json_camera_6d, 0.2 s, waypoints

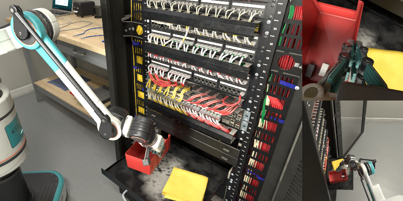R 35 210 1008, 27 45 85, 88 24 -41, 2. Camera 810, 0 -86 -51
{"arm": {"position": [0.035, 0.210, 1.008], "rotation": [0.384, -0.860, 0.337, 0.883, 0.235, -0.406], "gripper": 0.002}}

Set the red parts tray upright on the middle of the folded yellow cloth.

{"arm": {"position": [0.045, 0.218, 0.994], "rotation": [0.461, -0.837, 0.296, 0.827, 0.283, -0.487], "gripper": 0.000}}
